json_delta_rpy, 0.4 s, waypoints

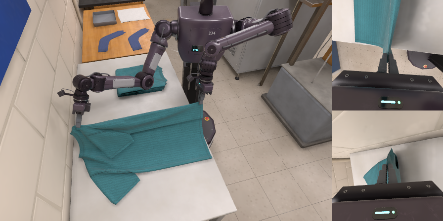R 568 -642 202, 52 -22 -83, -85 -22 -47, 3. L 417 -32 201, 25 -9 -96, -94 -24 -23, 4. Base. Camera 1146 -210 987, -65 0 -76, 0 100 -1

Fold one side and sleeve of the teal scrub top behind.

{"right": {"position": {"x": -26.0, "y": -6.8, "z": -27.3}, "rotation": {"roll": 1.4, "pitch": 0.4, "yaw": 0.5}, "grip": 0.04}, "left": {"position": {"x": -25.9, "y": -6.0, "z": -25.9}, "rotation": {"roll": -0.1, "pitch": 2.0, "yaw": -0.3}}, "base": {"forward": 0.2, "left": 0.2, "turn_left": 0.0}}
